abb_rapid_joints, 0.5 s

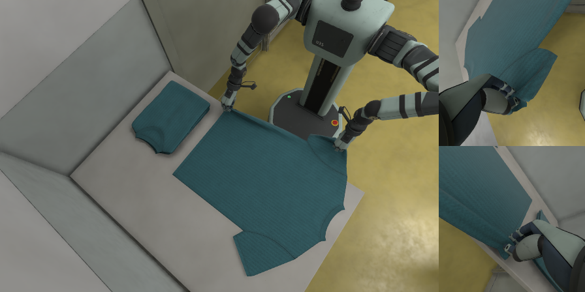R joints 123 -8 -21 119 -25 31 -3, 486 -251 36, 0 1 -100, 100 0 0, 0, tips 13 37 102, 16 50 105, 4 49 105, -11 44 102. L joints 126 54 29 138 46 28 -22, 354 252 36, -26 0 -96, -96 0 26, 0, tips 13 -39 102, 16 -50 105, 3 -48 104, -10 -44 102. Torso joints 716. Base. Camera 943 200 1154, -22 -31 -93, -62 78 -11
T_ROB_R: MoveAbsJ [123.0,-7.9,-21.4,118.8,-25.2,30.9,-3.4], vmax, fine, tool0;
T_ROB_R: g_MoveTo 0.2;
T_ROB_R: Set_thumb [13.2,36.8,102.0];
T_ROB_R: Set_index [15.6,49.8,105.1];
T_ROB_R: Set_middle [3.6,49.4,104.7];
T_ROB_R: Set_ring [-10.5,44.1,102.4];
T_ROB_L: MoveAbsJ [125.6,53.7,28.9,137.5,45.9,27.7,-22.3], vmax, fine, tool0;
T_ROB_L: g_MoveTo 0.0;
T_ROB_L: Set_thumb [13.3,-38.7,101.7];
T_ROB_L: Set_index [16.3,-50.3,105.3];
T_ROB_L: Set_middle [3.1,-47.8,104.2];
T_ROB_L: Set_ring [-10.2,-44.3,102.4];
Set_torso [716.1];
Set_base [0.0,0.0,0.0];

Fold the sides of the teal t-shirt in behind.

T_ROB_R: MoveAbsJ [123.4,-7.5,-21.7,121.5,-26.2,32.7,-5.3], vmax, fine, tool0;
T_ROB_R: g_MoveTo 0.0;
T_ROB_R: Set_thumb [15.7,57.0,90.8];
T_ROB_R: Set_index [16.5,33.0,98.0];
T_ROB_R: Set_middle [3.9,41.5,100.9];
T_ROB_R: Set_ring [-10.6,45.0,102.4];
T_ROB_L: MoveAbsJ [126.3,53.9,28.2,139.2,46.8,27.2,-21.1], vmax, fine, tool0;
T_ROB_L: Set_thumb [16.1,-58.2,91.3];
T_ROB_L: Set_index [16.5,-33.0,97.9];
T_ROB_L: Set_middle [3.6,-41.1,101.1];
T_ROB_L: Set_ring [-10.2,-45.0,102.3];
Set_base [0.0,0.1,0.0];
